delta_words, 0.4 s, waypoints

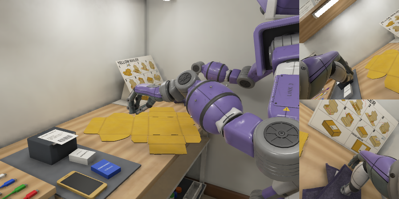R 198 403 1442, 0 100 0, -80 0 60, 68, tips 15 5 124, 21 88 125, 4 88 125, -12 89 121. L -43 259 754, -46 85 27, 74 53 -42, 0, tips 15 -41 124, 22 -51 126, 4 -50 125, -12 -51 122. Base. Camera 1214, 0 28 96, 100 0 0

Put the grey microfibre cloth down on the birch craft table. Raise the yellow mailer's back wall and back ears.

R up 5 near 1 close 1t500500500i500501500m500500500r500499501 L down 1 away 1 ccw 1 tipright 1t501497499i499502499m500500499r500499500 B500500500
